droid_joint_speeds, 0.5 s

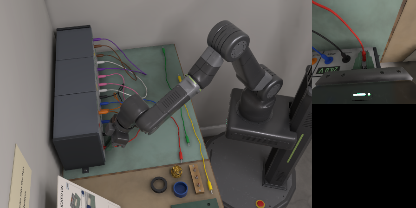R joints -47 44 70 -18 41 36, 599 424 54, 45 18 -88, -38 93 0, 11. Torso joints 358. Base. Camera 261 1071 1130, 15 -63 -77, -97 -22 -1

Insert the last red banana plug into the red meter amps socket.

[0.00, 0.00, 0.01, 0.00, 0.00, 0.00, 0.81, 0.000, 0.000, 0.000, 0.001]
